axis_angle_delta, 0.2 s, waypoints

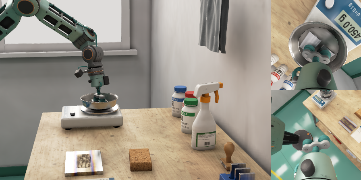R 472 -33 351, -10 56 -82, 96 26 6, 40. L 529 505 87, 24 -7 -97, -91 33 -25, 0. Camera 1582 -656 521, -58 77 -24, 80 60 0

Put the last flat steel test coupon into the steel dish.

right position: 0.0 0.0 0.0
left position: 0.0 -0.1 -0.2; rotation: -0.26 -0.97 0.01 1.7
